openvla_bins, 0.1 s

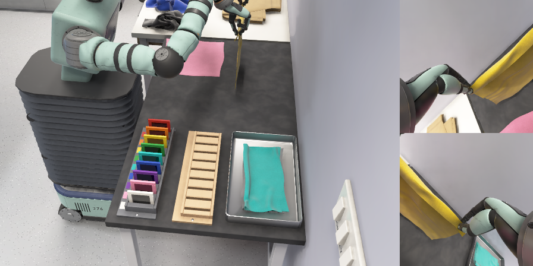R 129 -330 1373, 1 72 69, 100 5 -7, 0, tips 13 32 103, 14 43 104, 6 38 52. L 149 -476 1522, 1 72 70, -100 -6 7, 0, tips 12 -40 105, 13 -52 105, 5 -39 53. Base. Camera 973, 0 -72 -70

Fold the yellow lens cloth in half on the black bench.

125 132 125 128 128 128 0 128 128 128 128 128 128 128 128 128 125 131 125 128 128 128 0 128 128 128 128 128 128 128 128 128 128 128 128
